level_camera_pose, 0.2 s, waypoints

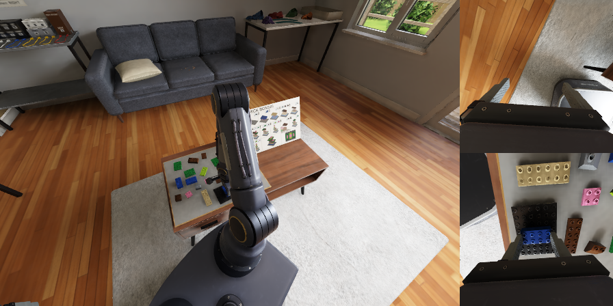R -16 771 385, 0 100 0, -47 0 88, 56. L -626 646 -107, 0 100 0, 66 0 75, 110. Base. Head -49 50. Camera 1244, 0 77 64, 100 0 0
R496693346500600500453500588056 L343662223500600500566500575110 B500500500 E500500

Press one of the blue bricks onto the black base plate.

R496696346499600500453500588047
